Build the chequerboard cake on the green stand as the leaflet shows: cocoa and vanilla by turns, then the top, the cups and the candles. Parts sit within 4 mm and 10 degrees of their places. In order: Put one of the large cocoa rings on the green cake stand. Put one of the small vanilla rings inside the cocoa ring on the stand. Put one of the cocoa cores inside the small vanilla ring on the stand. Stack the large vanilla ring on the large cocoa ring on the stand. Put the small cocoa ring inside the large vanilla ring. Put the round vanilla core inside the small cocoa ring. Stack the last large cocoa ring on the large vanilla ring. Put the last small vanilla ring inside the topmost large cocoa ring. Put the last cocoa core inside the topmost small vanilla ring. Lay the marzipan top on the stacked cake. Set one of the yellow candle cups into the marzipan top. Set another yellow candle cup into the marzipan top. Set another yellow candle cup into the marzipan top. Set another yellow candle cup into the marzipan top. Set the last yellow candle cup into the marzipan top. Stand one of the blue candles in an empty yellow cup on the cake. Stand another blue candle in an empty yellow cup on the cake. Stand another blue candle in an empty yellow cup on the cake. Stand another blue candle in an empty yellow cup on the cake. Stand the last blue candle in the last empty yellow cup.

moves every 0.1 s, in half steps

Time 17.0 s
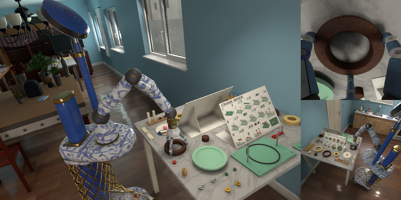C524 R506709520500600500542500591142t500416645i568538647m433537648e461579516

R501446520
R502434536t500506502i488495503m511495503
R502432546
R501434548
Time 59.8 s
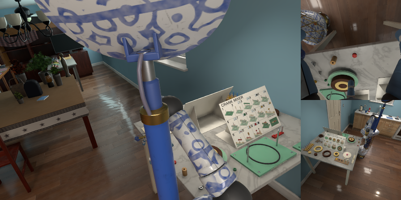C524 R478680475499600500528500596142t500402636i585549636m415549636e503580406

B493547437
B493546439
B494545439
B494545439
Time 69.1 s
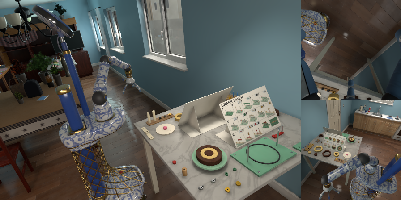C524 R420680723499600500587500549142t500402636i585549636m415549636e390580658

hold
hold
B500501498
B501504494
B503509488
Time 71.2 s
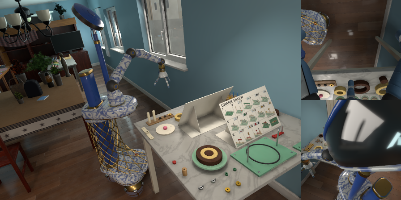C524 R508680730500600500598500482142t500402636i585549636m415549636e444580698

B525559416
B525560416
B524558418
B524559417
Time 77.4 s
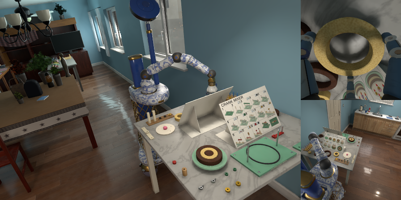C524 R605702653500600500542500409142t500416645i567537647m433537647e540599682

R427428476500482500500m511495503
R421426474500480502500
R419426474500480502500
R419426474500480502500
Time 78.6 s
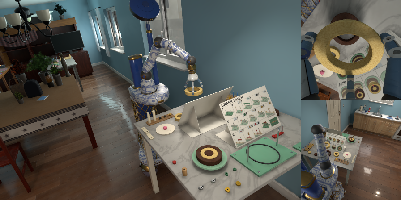C524 R564665640501600500571500430139t500417645i565536648m435536648e506564681

hold
Rt500505502i492495502
Ri493495502m507496502
hold
B499498502
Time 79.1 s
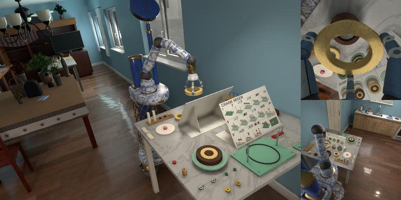C524 R565665640500600500571500430138t500417645i565535648m435536649e506564681

Rm506496502 B498495507
Rt500506502 B497491513
B496486519
B495482524
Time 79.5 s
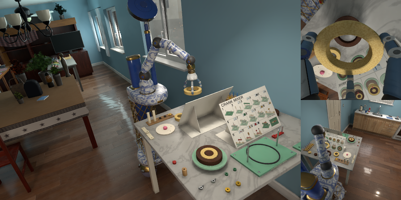C524 R563665644500600500574500433138t500417646i565536648m435535649e503564682

Ri493495502m506496502 B493478530
B492475534
B492471539
B491467544
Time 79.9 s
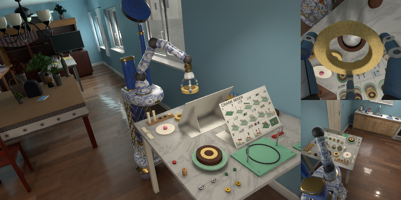C524 R558665654500600500581500442138t500418646i565535648m435535649e495564685

B490465548
B489462553
B488458557
B487455560
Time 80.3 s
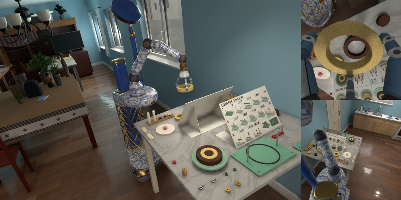C524 R548665667500600500590500456138t500418646i565535648m435535649e482564687

B487452564
Ri494494502m506497501 B487451566
B486450568
B486447571
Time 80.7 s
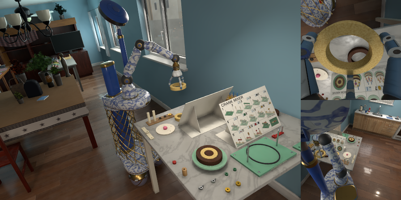C524 R534665681500600500597500475137t500417646i566535648m436535649e465564688

B486445574
B485444575
B485444575
B485443576
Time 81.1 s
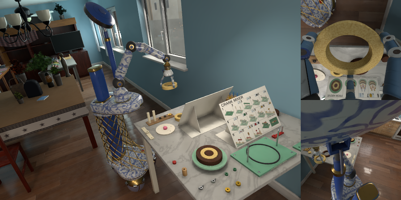C524 R514665694500600500600500497137t500417646i566535648m436535649e446564684

B486444576
B486444576
Rt500506502m504497501 B485444575
B485444576
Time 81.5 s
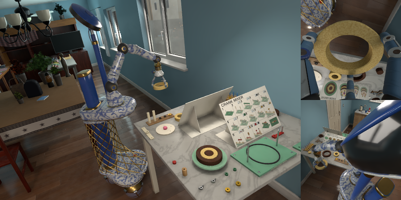C524 R492665701500600500598500520137t500418646i566535648m436535649e428564676

R498496498 B486446573
B486447571
B486449569
B487451566
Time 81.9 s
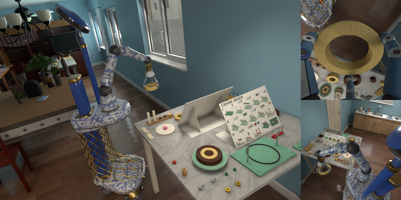C524 R471665703500600500591500541137t500418646i566535648m435534648e413564664

B487452564
B488455561
B488457558
B489461553
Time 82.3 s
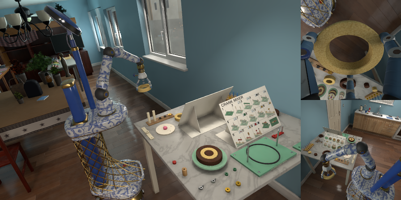C524 R453665701500600500582500557137t500418646i566535648m435534648e403564652

B489464549
B490467544
B492471539
B493474536
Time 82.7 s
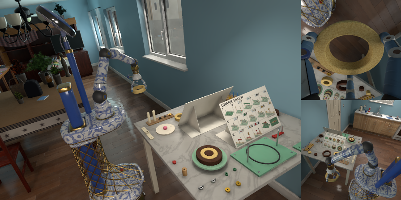C524 R441665698500600500574500567138t500418646i566535648m435534648e397564642

B493478530
B494482525
B495485520
Rt501507502m504498501 B497490514
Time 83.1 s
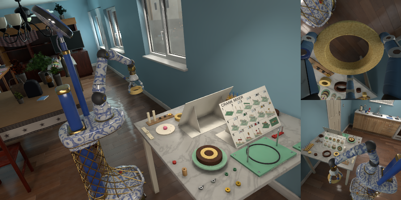C524 R434665695500600500569500572138t500418646i566535648m435534648e394564636

B498494508
hold
hold
hold
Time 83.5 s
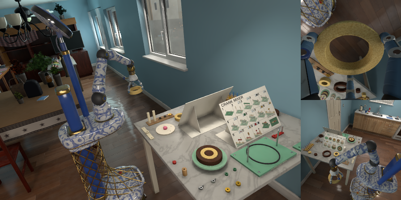C524 R433665695500600500569500573137t500419646i566535648m435535648e394564635

hold
hold
B500499500
B500496500
B499491500
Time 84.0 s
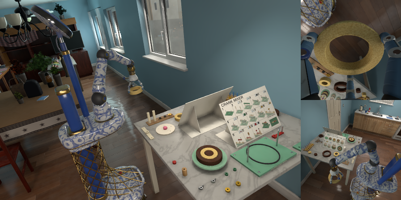C524 R434665694500600500569500573137t500419646i566535648m435535648e394564634

B499487500
B499482500
B499478500
B498474500
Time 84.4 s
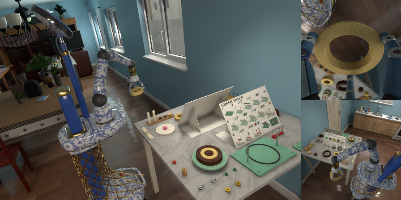C524 R437665686500600500569500573137t500419646i566535648m435535648e397564628

Rt501506502i492494502m505498501 B498470499
B498466499
B498462500
B497458500
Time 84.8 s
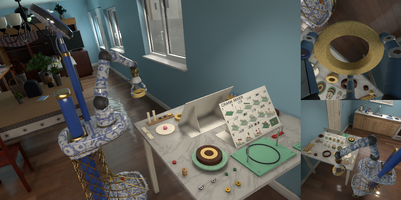C524 R443665672500600500569500573137t500418646i566535648m435535648e403564614

B497456500
B497453499
B497449499
B496446500
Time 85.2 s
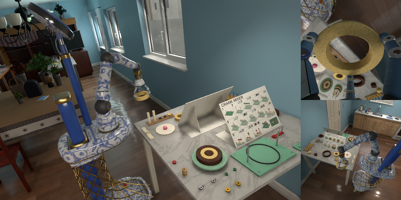C524 R452665652500600500569500573137t500418646i566535648m435535648e411564595

B496444500
B496442499
B496440499
B496438500
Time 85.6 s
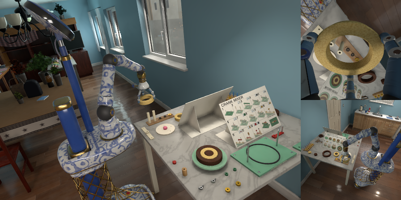C524 R462665628500600500569500572137t500418646i566535648m435535648e421564572

B496437500
B496436499
B496437499
B496437499
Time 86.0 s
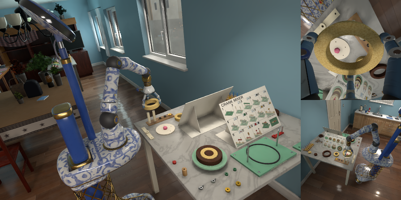C524 R473665602500600500569500572137t500418646i566535648m435535648e431564546

B496436499
B496436500
B495436500
B495437499
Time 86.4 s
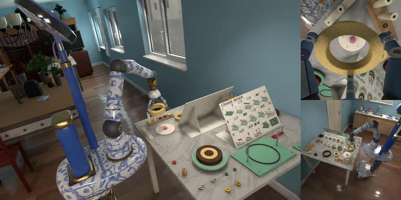C524 R483665576500600500569500572137t500418646i566535648m435535648e442564520

B496439499
B497441500
B496443500
B496444499
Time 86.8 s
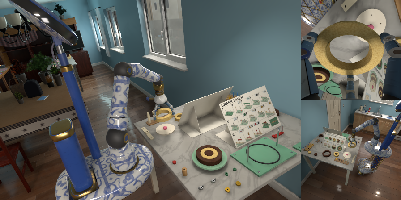C524 R493665552500600500569500572137t500418646i566535648m435535648e452564496

B497447499
B497450500
B497453500
B497455499
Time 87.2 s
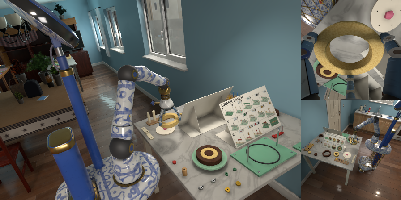C524 R502665532500600500569500572137t500418646i566535648m435535648e461564475

B497459499
B497463500
B498467500
B498470500
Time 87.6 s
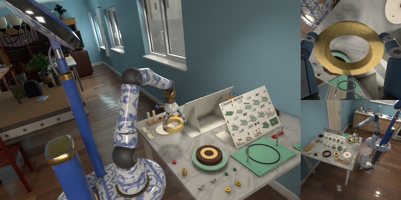C524 R508665517500600500569500572137t500418646i566535648m435535648e467564460

B498474500
B499479499
B499483499
B499488500
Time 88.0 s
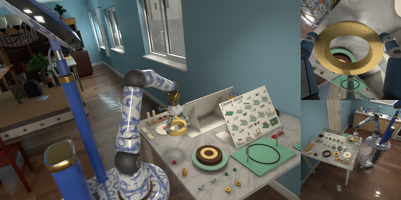C524 R512665509500600500570500572137t500418646i566535648m435535648e471564451

B499492500
hold
hold
Rt501506502m504497501
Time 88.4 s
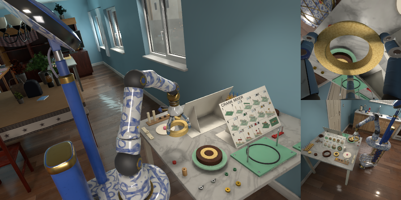C524 R512665508500600500570500572137t500418646i566535648m435535648e472564449

hold
hold
hold
B500497503
B500494507
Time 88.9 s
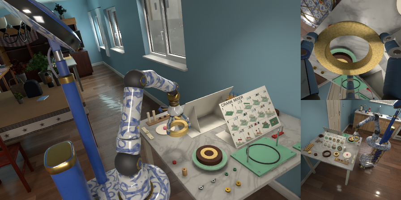C524 R512665508500600500569500572137t500418646i566535648m435535648e472564448

B501490511
B502487514
B502484518
B502480522
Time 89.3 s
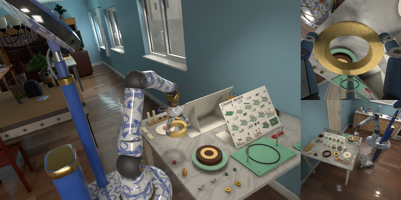C524 R510665506500600500566500575138t500418646i566535648m435535648e473564445

B502476526
B502473530
B503470534
B504467537
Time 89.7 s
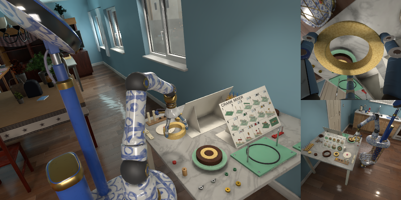C524 R507665502500600500559500581138t500418646i566535648m435535648e475564438

B504463540
B504460544
B505458547
B506454551
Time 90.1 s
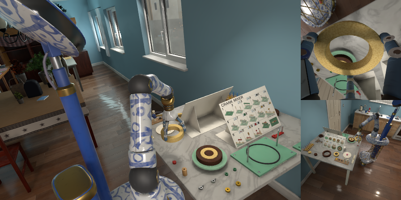C524 R502665496500600500548500588138t500418646i566535648m435535648e479564428

B506452554
B506450556
B506447559
Rt501506502i493493502m504499502 B507444561
